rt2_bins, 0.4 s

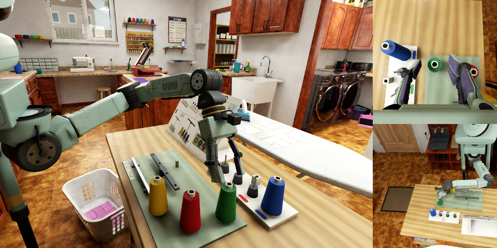R 681 -299 151, 2 -50 -86, -100 -5 0, 62. Base. Camera 383 -638 448, 42 83 -36, 89 -45 2

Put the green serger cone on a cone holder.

0 128 127 99 128 128 128 124 128 128 128
